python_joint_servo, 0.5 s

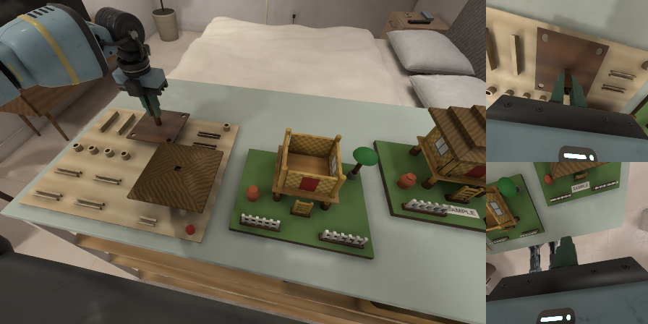R joints 14 130 27 111 129 -83 34, 422 -351 279, 0 -1 -100, -1 -100 1, 0. L joints 120 43 -93 68 -88 88 -156, 624 359 85, 1 0 -100, -1 -100 0, 11. Torso joints 385. Base. Head 11 51. Camera 197 15 461, 61 13 -78, 20 -98 0
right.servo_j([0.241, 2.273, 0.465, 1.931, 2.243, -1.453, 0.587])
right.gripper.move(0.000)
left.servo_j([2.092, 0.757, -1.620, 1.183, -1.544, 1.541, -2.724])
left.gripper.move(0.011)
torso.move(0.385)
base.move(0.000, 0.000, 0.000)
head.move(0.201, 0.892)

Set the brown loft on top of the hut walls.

left.servo_j([2.174, 0.743, -1.588, 1.208, -1.519, 1.642, -2.683])
left.gripper.move(0.000)
